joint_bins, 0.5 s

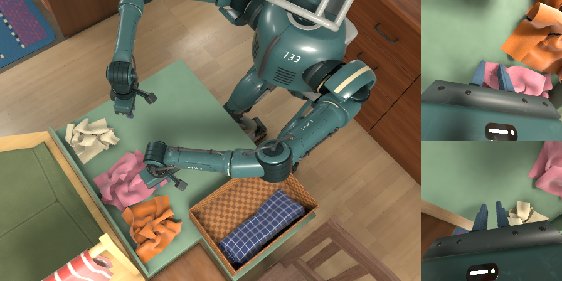R joints 100 36 -102 86 -82 85 -86, 519 -184 71, 0 0 -100, 71 70 0, 19. L joints 98 9 -112 61 108 -76 137, 564 53 21, -1 0 -100, 100 -3 -1, 27. Torso joints 247. Base. Camera 734 437 1212, -28 -31 -91, -79 61 4

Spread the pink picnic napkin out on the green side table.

128 130 128 129 128 128 127 44 127 127 128 127 128 129 133 63 128 128 128 128
